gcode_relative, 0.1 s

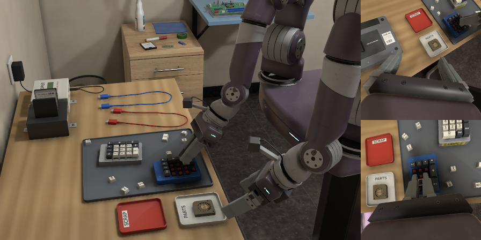R 398 -64 66, 60 -5 -80, -8 -100 -1, 15. L 367 220 137, 49 -47 -73, -72 -70 -3, 94. Base. Camera 716 924 791, -25 -82 -51, -95 30 0

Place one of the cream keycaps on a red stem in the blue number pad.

T1 G91 G1 X-0.2 Y0.2 Z-3.5 A0.0 B0.0 C0.0 S9.9
